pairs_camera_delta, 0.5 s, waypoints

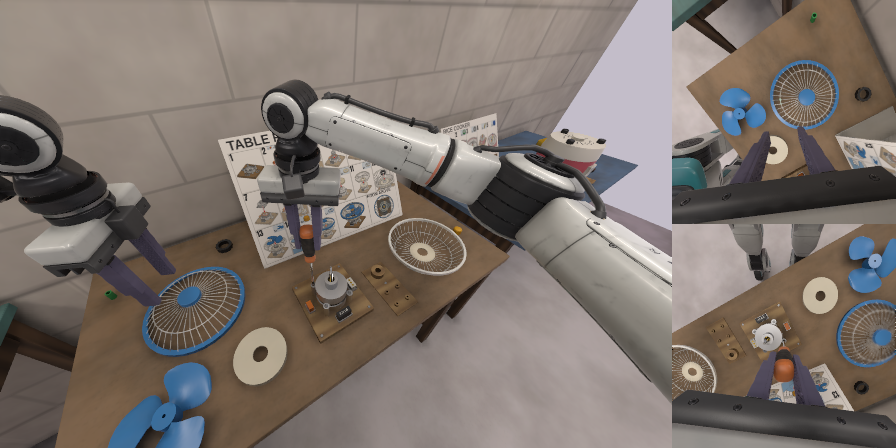R -59 38 473, 0 73 68, -100 -6 6, 29. L -311 104 392, 0 73 68, -12 -68 73, 50. Base. Camera 572, 0 -73 -68

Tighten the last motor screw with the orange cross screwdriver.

R: position x=+0 y=+1 z=+1 rotation rx=+0.0 ry=+44.0 rz=+41.1 grip=-29 | L: position x=+0 y=+0 z=+0 | base forward=+0 left=+0 turn_left=+0.0
